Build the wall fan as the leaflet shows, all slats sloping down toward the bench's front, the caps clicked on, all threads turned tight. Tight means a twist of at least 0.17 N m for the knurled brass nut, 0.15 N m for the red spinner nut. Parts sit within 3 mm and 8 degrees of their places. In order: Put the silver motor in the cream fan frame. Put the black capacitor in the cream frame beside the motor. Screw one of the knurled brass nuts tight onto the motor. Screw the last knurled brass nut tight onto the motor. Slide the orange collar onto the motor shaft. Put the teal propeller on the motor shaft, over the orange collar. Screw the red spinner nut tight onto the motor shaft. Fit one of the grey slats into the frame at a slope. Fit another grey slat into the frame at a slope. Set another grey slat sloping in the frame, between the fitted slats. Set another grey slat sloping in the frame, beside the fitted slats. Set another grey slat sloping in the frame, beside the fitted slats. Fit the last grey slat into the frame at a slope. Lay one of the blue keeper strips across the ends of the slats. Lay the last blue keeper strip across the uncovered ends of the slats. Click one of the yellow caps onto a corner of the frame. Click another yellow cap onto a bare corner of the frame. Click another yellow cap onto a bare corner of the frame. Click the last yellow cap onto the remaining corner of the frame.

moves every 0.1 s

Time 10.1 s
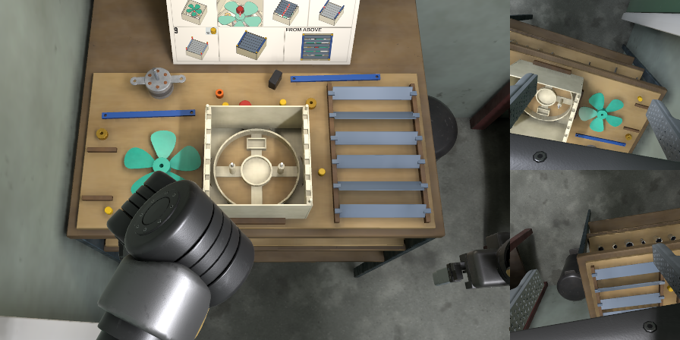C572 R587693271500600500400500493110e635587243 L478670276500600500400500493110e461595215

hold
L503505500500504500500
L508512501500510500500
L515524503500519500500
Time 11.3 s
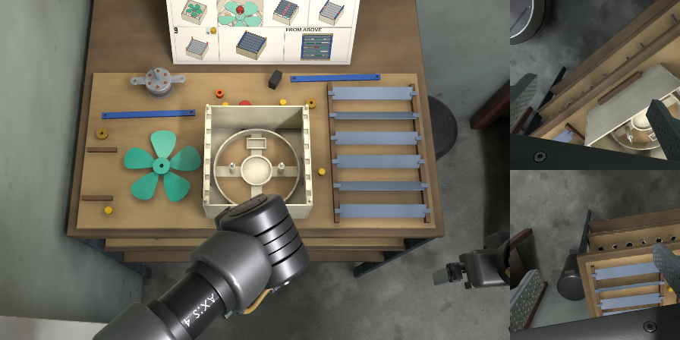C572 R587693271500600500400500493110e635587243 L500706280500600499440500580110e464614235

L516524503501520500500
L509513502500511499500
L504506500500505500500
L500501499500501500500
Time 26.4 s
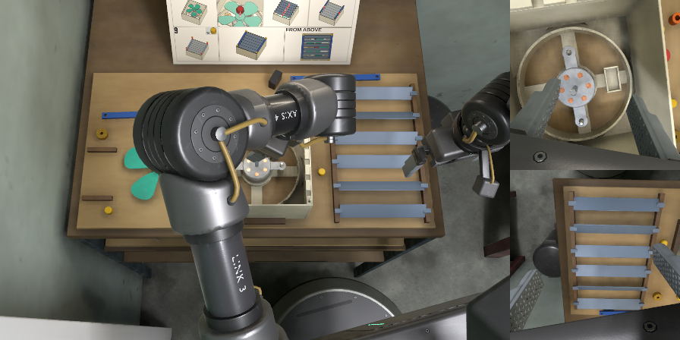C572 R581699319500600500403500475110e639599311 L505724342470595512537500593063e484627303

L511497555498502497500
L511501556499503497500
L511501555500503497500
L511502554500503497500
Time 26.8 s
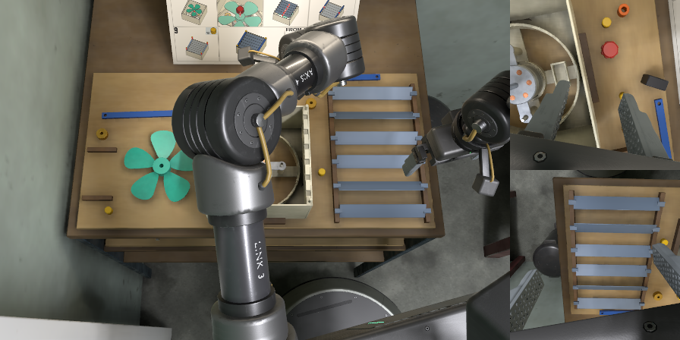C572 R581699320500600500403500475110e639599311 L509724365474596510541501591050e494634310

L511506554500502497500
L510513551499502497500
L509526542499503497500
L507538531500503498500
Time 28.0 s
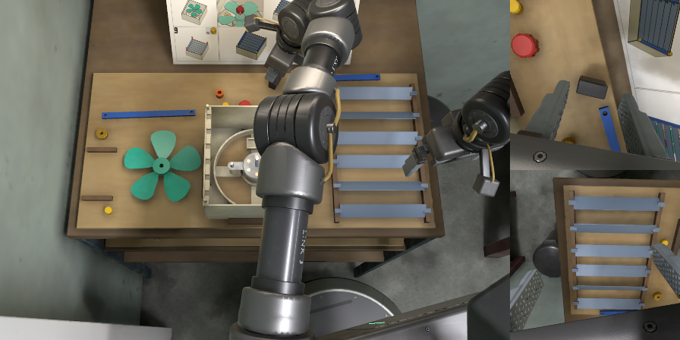C572 R581699320500600500403500475110e639599311 L514741389481598510545500589050e516662319

L501516499500502500500
L501522499500503500500e497517503
L500522500
L500520500
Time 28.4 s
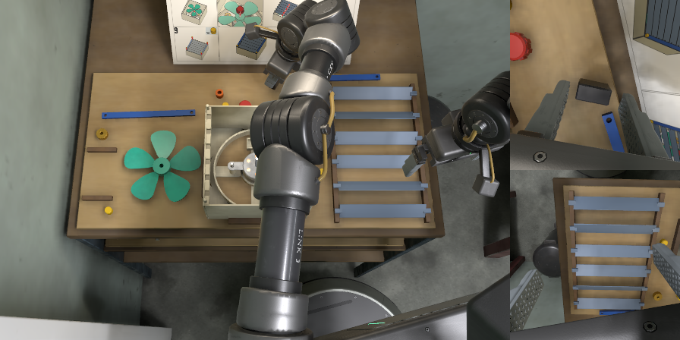C572 R581699319500600500403500475110e639599311 L514748389482598510548500588050e515668320

L500516500
L500509499
hold
hold
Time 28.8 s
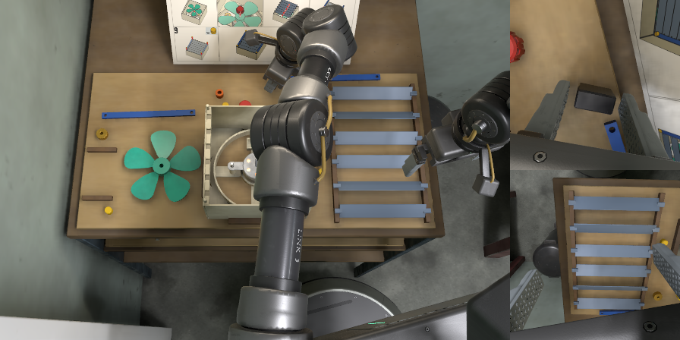C572 R581699319500600500403500475110e639599311 L514753389481598510548500588050e515671321

L500499500500500500460
L500499500500500500460
L500500500500500500460
L500500500
L500500500500500500464
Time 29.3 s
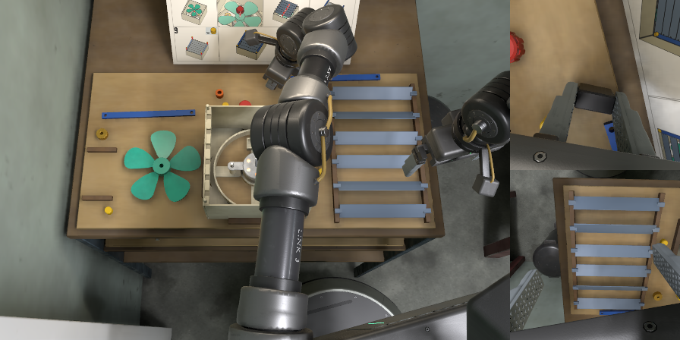C572 R581699319500600500403500475110e639599311 L514753389481598510548500588035e516671321

hold
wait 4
L500489500
L500477499500501500500
L498462493499504499500
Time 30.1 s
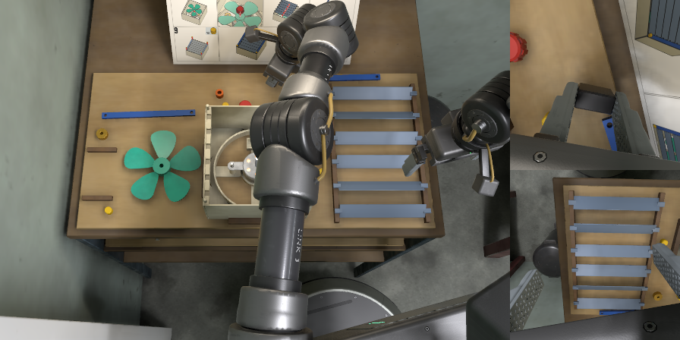C572 R581699320500600500403500475110e639599311 L514750389481598510548500588035e515667320

L496453485499508499500
L493448478499512499500
L492449473499515499500
L490453467498518499500
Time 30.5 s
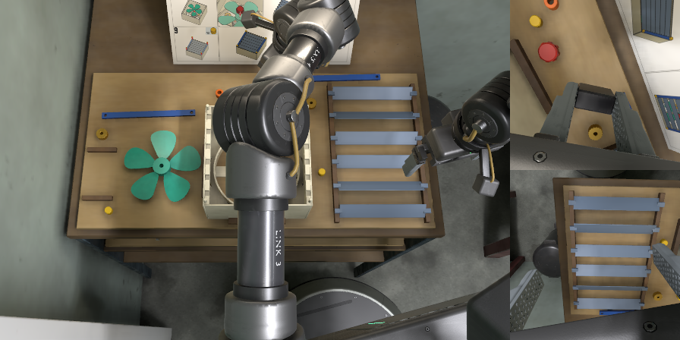C572 R581699319500600500403500475110e639599311 L512729381484598512561500579035e501646316

L489459463498521499500
L487469456499526499500
L485482451499530499500
L484500450499532499500e446480470
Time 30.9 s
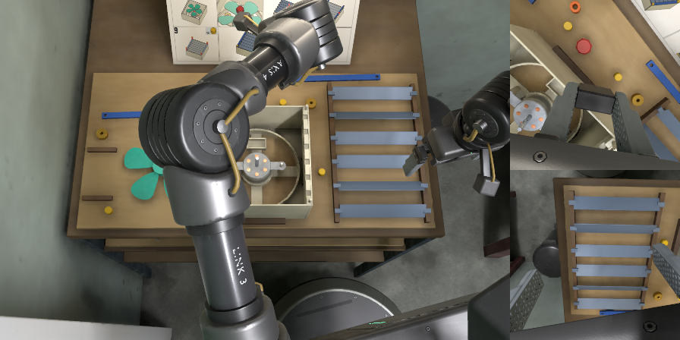C572 R581699320500600500403500475110e639599311 L507716365490598516585500553035e480630304

L486518454500532499500e453493477
L491537467500528500500
L496549482500522500500
L500555494500517500500
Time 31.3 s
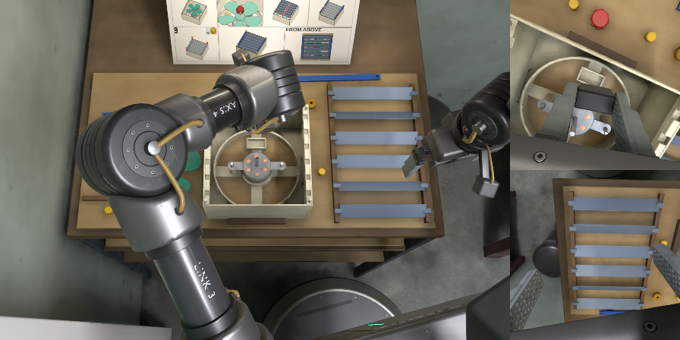C572 R581699319500600500403500475110e639599311 L503728351497598519599500517035e466632300

L501554499501514500500
L500542500502510500500
L500528499501507500500
L500513499
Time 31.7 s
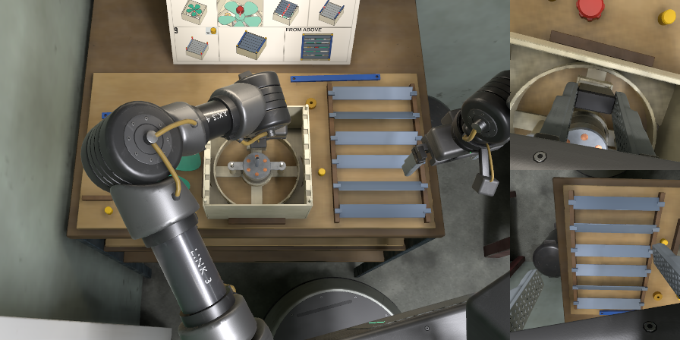C572 R581699320500600500403500475110e639599311 L503746351500598521600500501035e463644305

hold
hold
L500500500
hold
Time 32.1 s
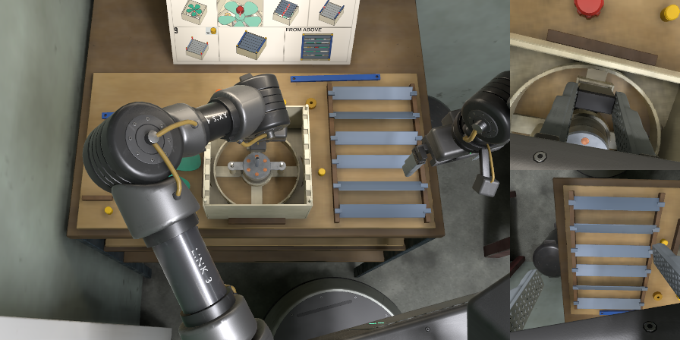C572 R581699320500600500403500475110e639599311 L504747351500598521600500500035e463645305

L500501500504500498500
L501503500510501494500e477512491
L501504499511500494500e472517490
L500503499506500496500
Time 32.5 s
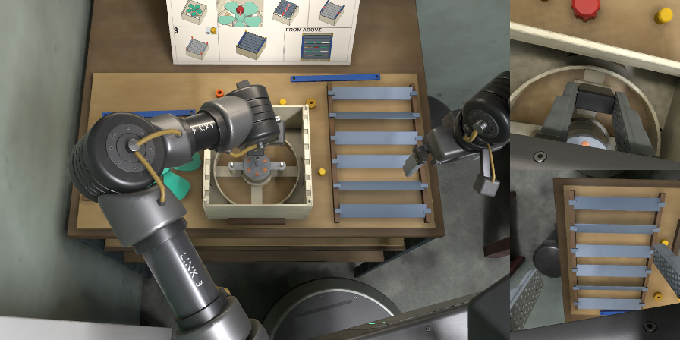C572 R581699319500600500403500475110e639599311 L504748350505595530600495500035e456649302

L500502500
L500501499
L499500498
L498500498499500501500
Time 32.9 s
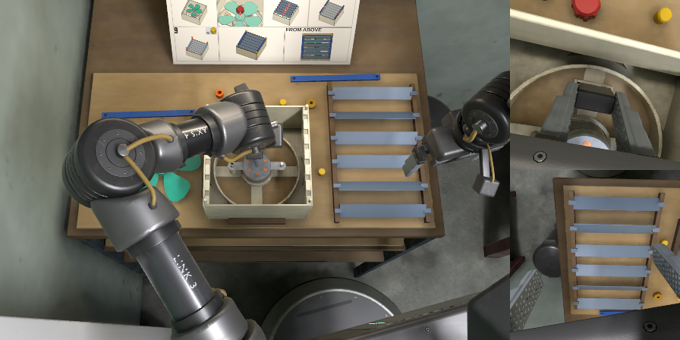C572 R581699320500600500403500475110e639599311 L504749350506595532600494499035e454650302

L498501499497500502500
L499502500493500504500
L501503501492500505500
L501505502494500504500
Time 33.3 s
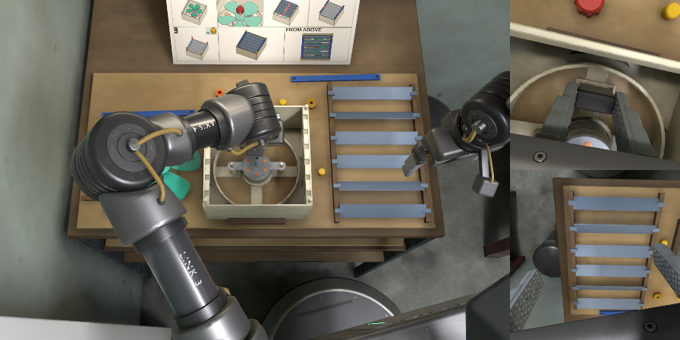C572 R581699319500600500403500475110e639599311 L503749350502597524600498500035e459649304

L501505501497500503500
L500505500
L500504500
hold
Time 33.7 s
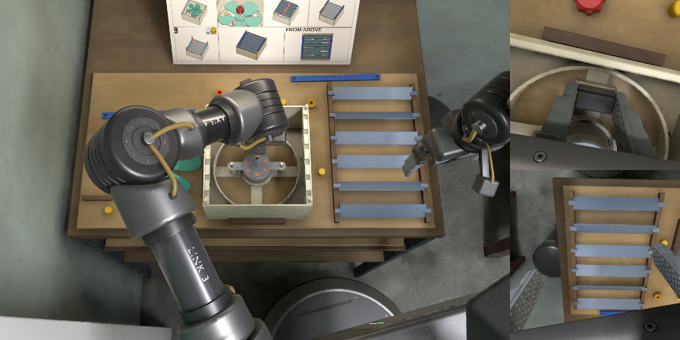C572 R581699319500600500403500475110e639599311 L503752350500598522600500500035e461650306

hold
L501501500500500500510
L501501500500500500508
hold
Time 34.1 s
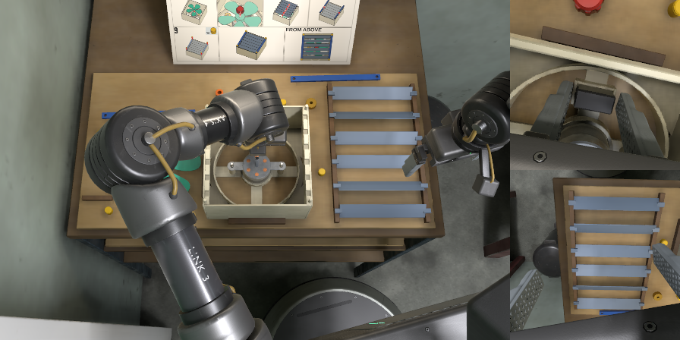C572 R581699319500600500403500475110e639599311 L504752350500598522600500500045e461650306

hold
L500499500
hold
hold
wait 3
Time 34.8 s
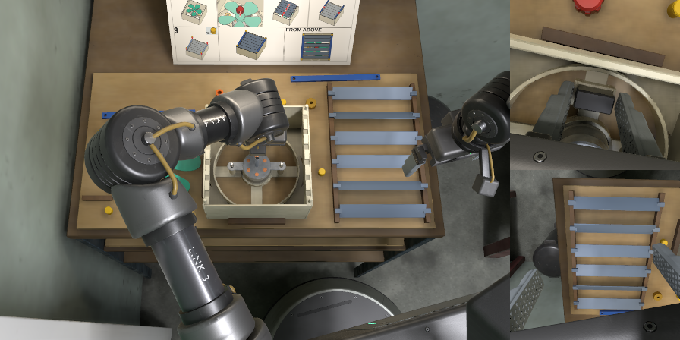C572 R581699319500600500403500475110e639599311 L504752350500598522600500500043e461650306

L500490500
L500479500
L500464499498500500500
L500453499497500500500e503467487
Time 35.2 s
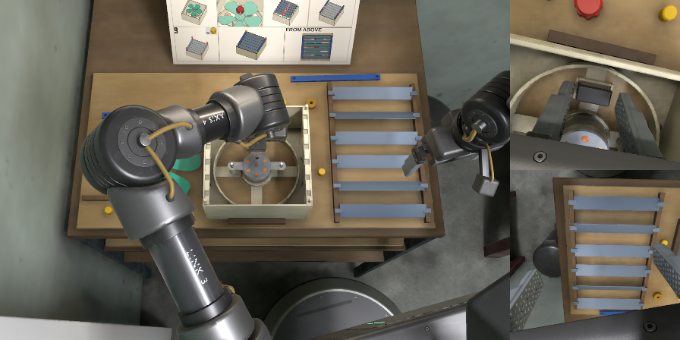C572 R581699320500600500403500475110e639599311 L503744350500598521600500500043e461645304

L502446501497500500500e507464486
L506448504496500500500e512467489
L517457512495500500500
L528468522494500500495
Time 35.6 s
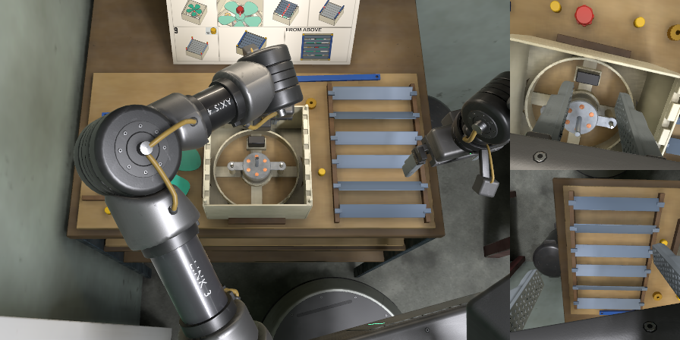C572 R581699319500600500403500475110e639599311 L506723352500599516600500500043e466632300

L537483530495500500500
L542494533496500500500
L542503533496500500500
L540509532495500500500
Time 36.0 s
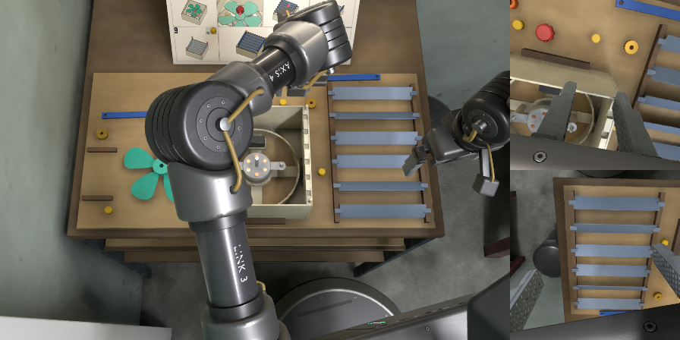C572 R581699320500600500403500475110e639599311 L522719365500600509600500500038e488634309

L534522527496500500500
L528535522496500500500
L517545514497500500500
L508547507497500501500
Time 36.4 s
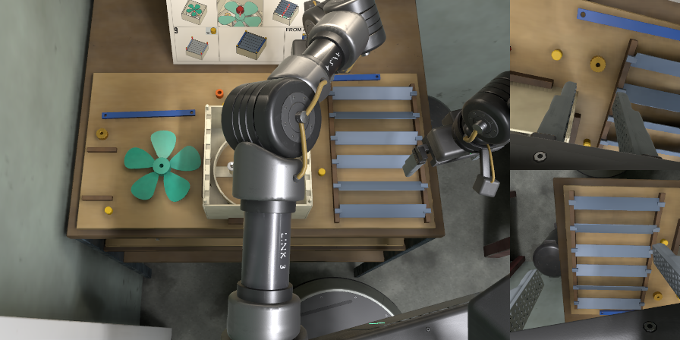C572 R581699320500600500403500475110e639599311 L534732374500600502600500500038e507647316

L501539502
L499526500499500500500
L499513499
hold
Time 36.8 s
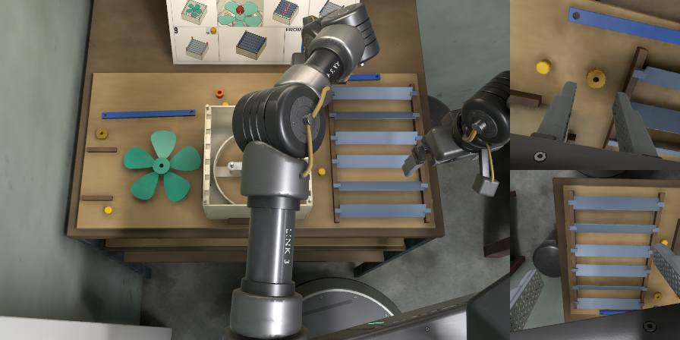C572 R581699319500600500403500475110e639599311 L534744375500600499600500500038e510656319

hold
hold
L500508500
L501516499
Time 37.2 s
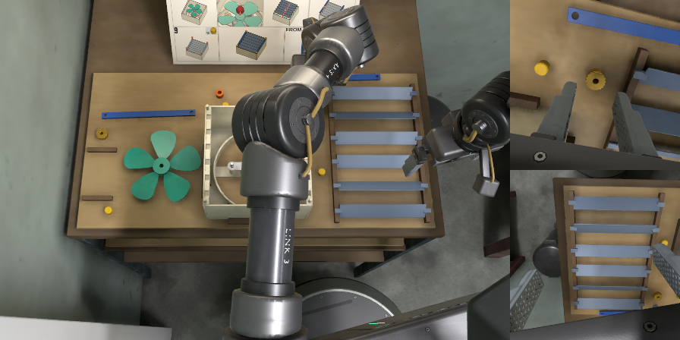C572 R581699319500600500403500475110e639599311 L535746375500600500600500500038e509656319

L501522499
L501522500
L500520500
L500516500
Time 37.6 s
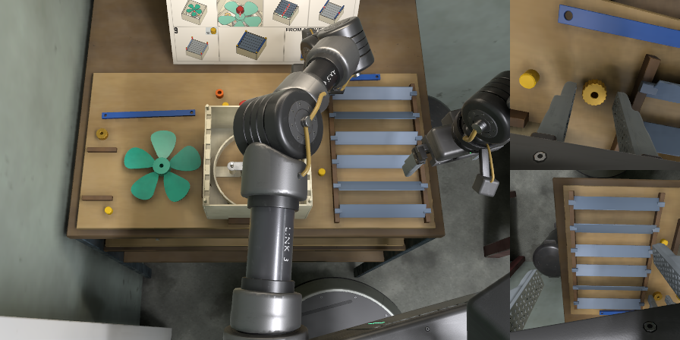C572 R581699320500600500403500475110e639599311 L535754375500600500600500500038e510662320

L500509500
hold
hold
L500500499501500500462
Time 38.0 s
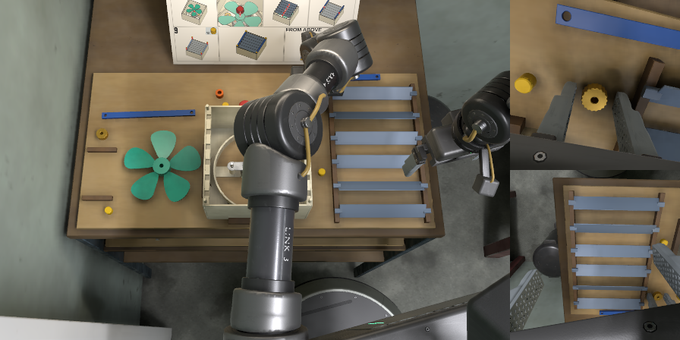C572 R581699319500600500403500475110e639599311 L535756375500600500600500500038e510664320

hold
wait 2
L500499500
hold
hold
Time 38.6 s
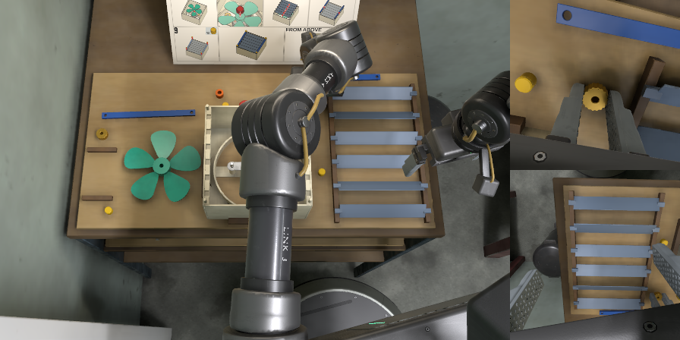C572 R581699319500600500403500475110e639599311 L535756375500600500600500500023e509664320

hold
L500489500
L500477500500498500500
L500461500500490500500
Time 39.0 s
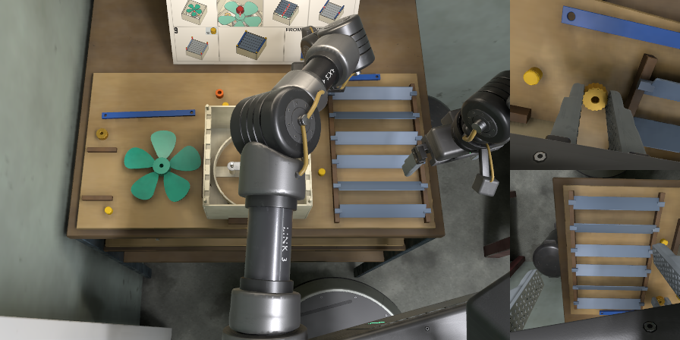C572 R581699320500600500403500475110e639599311 L535750375500600501600500502023e509661320

L500451499499482500500
L499444498499476500500
L498445494499473500500
L492451483500468500500e481466489
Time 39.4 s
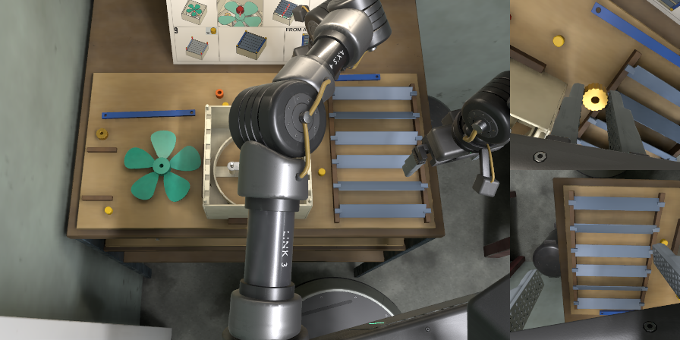C572 R581699319500600500403500475110e639599311 L535730374500600500595500531023e508649317

L486460470500464500500e463462485
L479476458500465500500e450465483
L476488450499467500500e446472481
L475498447499468500500e446482481
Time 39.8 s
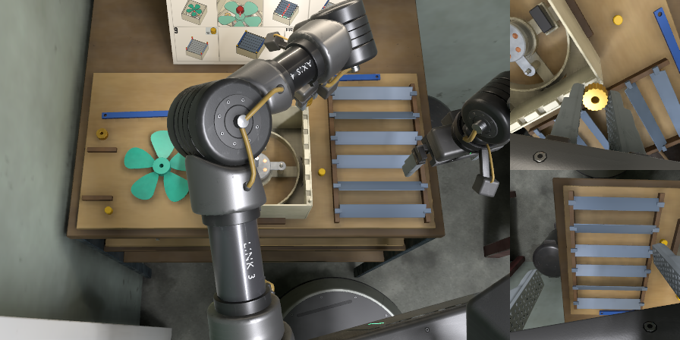C572 R581699319500600500403500475110e639599311 L526719356499600501565500576023e490635310

L476503448499469500500e448493483
L478514451499472500500e453505488
L481526457499475500500e461515493
L486539469499482499500e473524501
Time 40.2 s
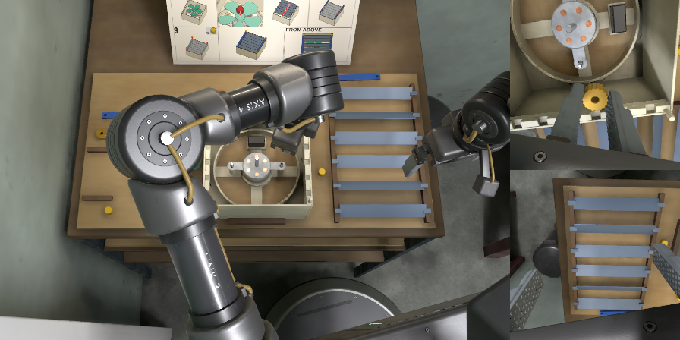C572 R581699319500600500403500475110e639599311 L518726337499600501531499595023e471636305

L492546482499490499500
L497540493499496500500
L500529498
L501514499
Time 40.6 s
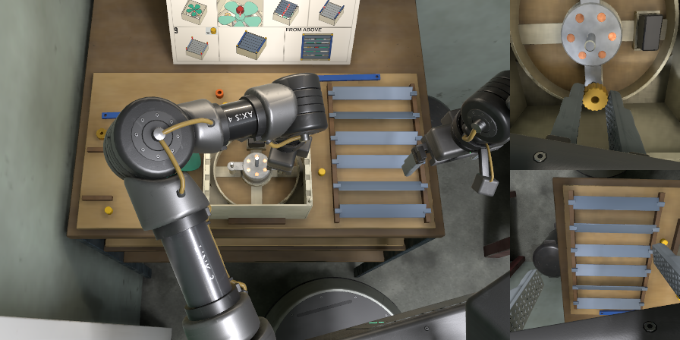C572 R581699320500600500403500475110e639599311 L517741334499600500526501597023e467646308

hold
hold
hold
hold
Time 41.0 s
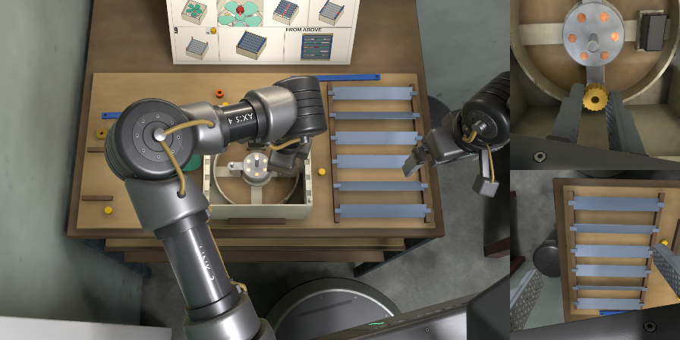C572 R581699319500600500403500475110e639599311 L517741334500600500526500597023e467647308

L499502501
L499504500
L499506499
L500506499
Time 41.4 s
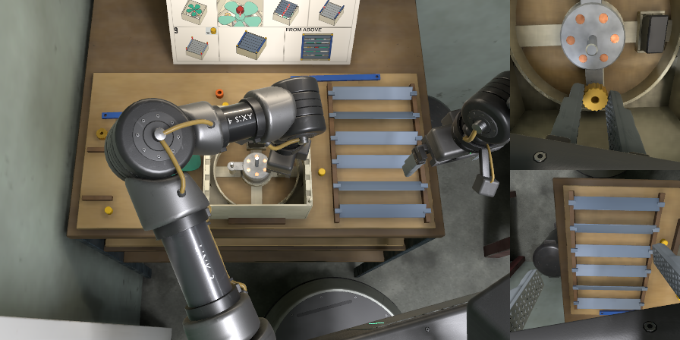C572 R581699319500600500403500475110e639599311 L516742334500600500526500597023e467648308

L500506500
L499506500
hold
hold
L499500500
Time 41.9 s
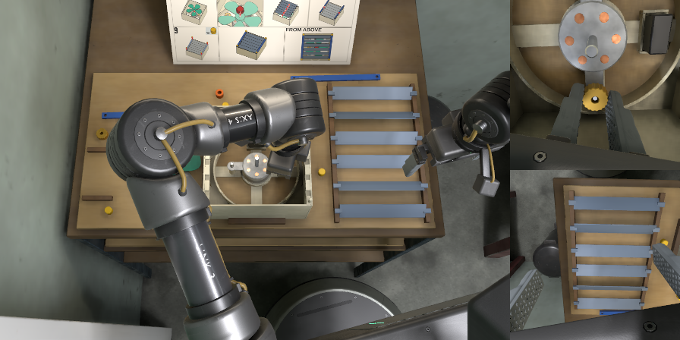C572 R581699319500600500403500475110e639599311 L517744334500600500526500597023e467650309

hold
hold
L499500500501522500500
L499500500501544500500e502492498
L499500500500556500500
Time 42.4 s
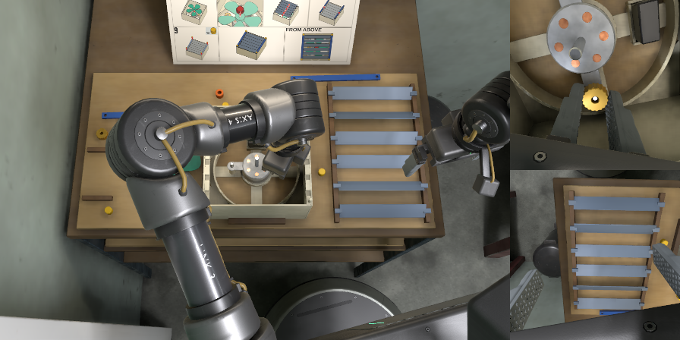C572 R581699319500600500403500475110e639599311 L517744334500600500553500585023e467648308

L499500501500557500500
L499500501500558500500
L499500501500557500500e505490498
L499500501500557500500
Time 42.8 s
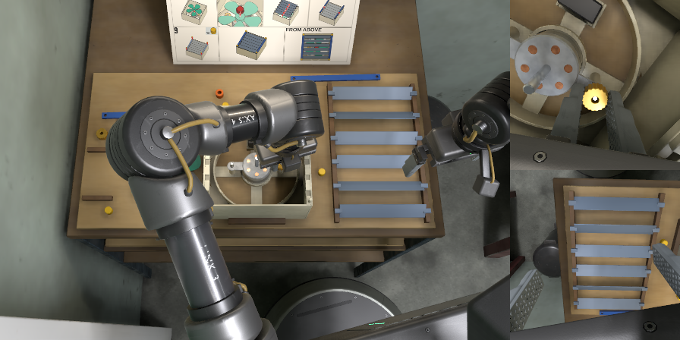C572 R581699319500600500403500475110e639599311 L516744334500600500598500520023e469645308

L499500501501557500500
L500500501501557500500
L500500501500556500500e506490499
L500500501500557500500
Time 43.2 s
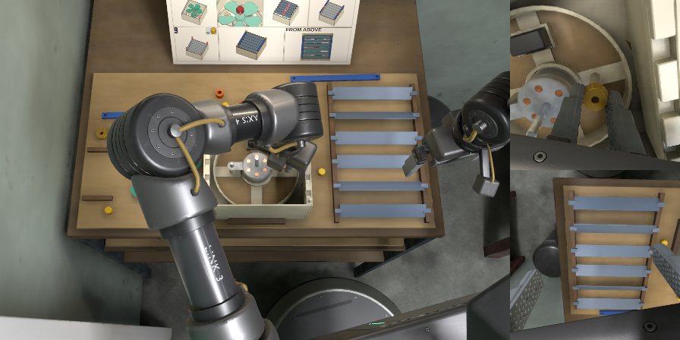C572 R581699319500600500403500475110e639599311 L516744334500600500583500444023e471642307

L500500501500557500500
L500500501500557500500e506491498
L500500501500557500500
L500500501500557500500
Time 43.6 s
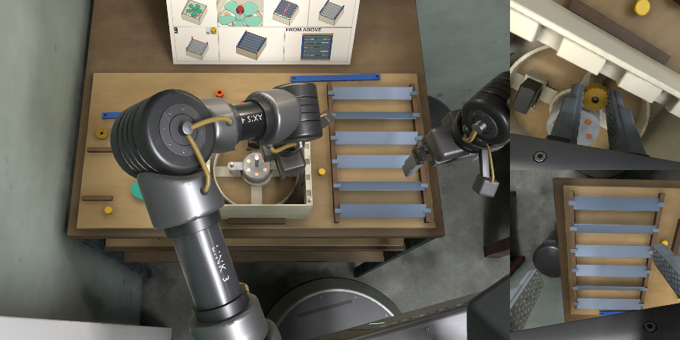C572 R581699319500600500403500475110e639599311 L516744334500600500517500401023e474638307

L500500500500557500500e500501500
L500500500500557500500
L500500500500558500500
L500500500500557500500
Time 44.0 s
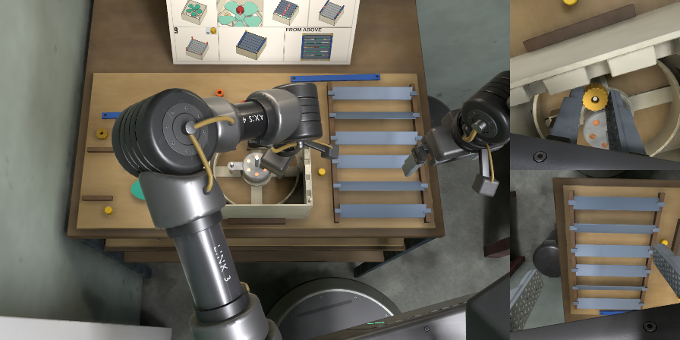C572 R581699320500600500403500475110e639599311 L516744334500600500449500414023e474638307

L500500500500553500500
L500500500500534500500
L500500500500514500500
hold
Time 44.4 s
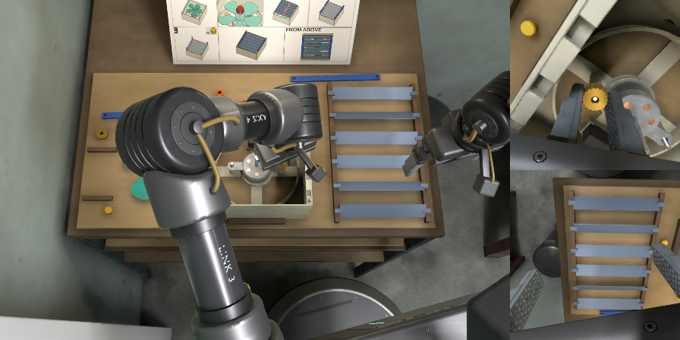C572 R581699319500600500403500475110e639599311 L516744334500600500409500459023e476636306

hold
L500500500500500500510
L500500500500500500507
hold
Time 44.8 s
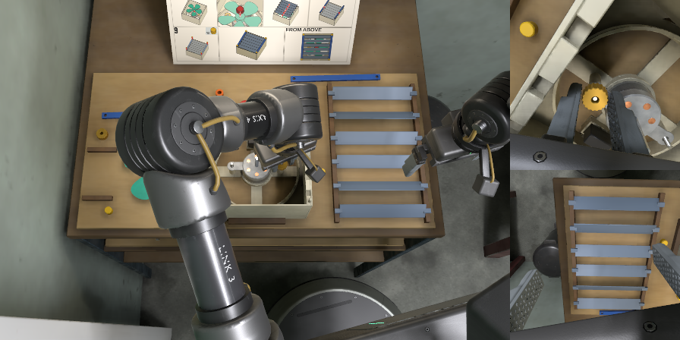C572 R581699319500600500403500475110e639599311 L516744334500600500409500459033e476636306

hold
L500500500500496500500
L500500500500478500500e500502501
L500500500500458500500
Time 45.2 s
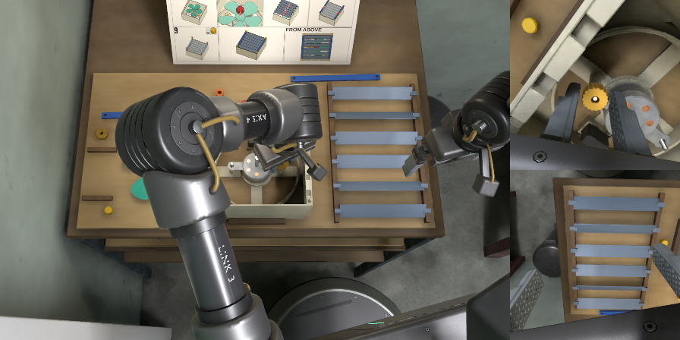C572 R581699319500600500403500475110e639599311 L516744334500600500414500449030e475636307

L500500499500447500500
L500500499500444500500
L500500500500443500500e494507501
L500500500500444500500
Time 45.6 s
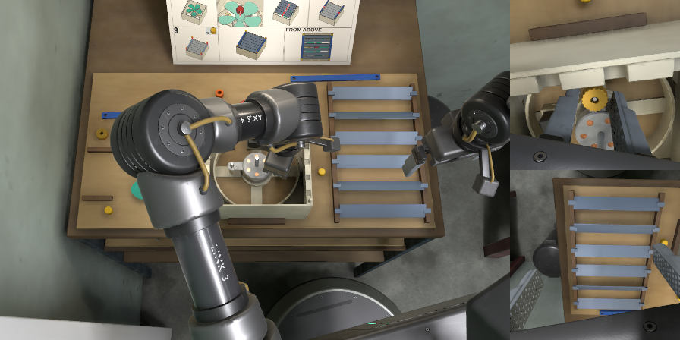C572 R581699319500600500403500475110e639599311 L516745334500600500474500403030e473640307

L500500500500444500500
L500500500500444500500
L500500500500445500500e496506501
L500500500500444500500
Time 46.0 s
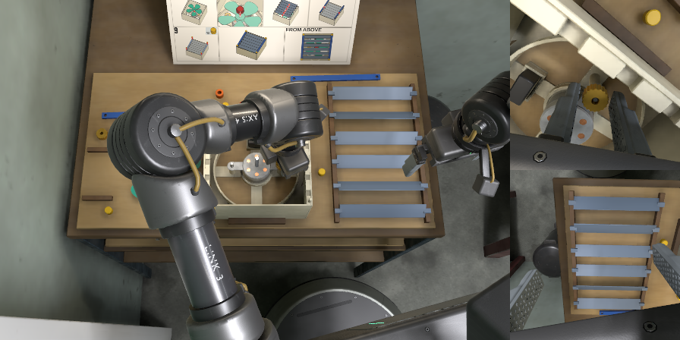C572 R581699319500600500403500475110e639599311 L516745334500600500551500414030e470643308

L500500500500445500500
L500500499500445500500
L500500500500444501500
L500500500500444500500e499507502
